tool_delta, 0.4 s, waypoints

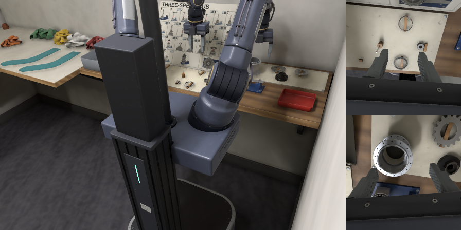R 353 555 1204, 0 100 0, 96 0 -27, 88. L 70 503 1227, 1 100 0, 86 0 -51, 50. Base. Camera 1501, -5 58 81, 100 9 0

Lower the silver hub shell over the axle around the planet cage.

R514481503500500500500 L503357539500500500500 B500500500
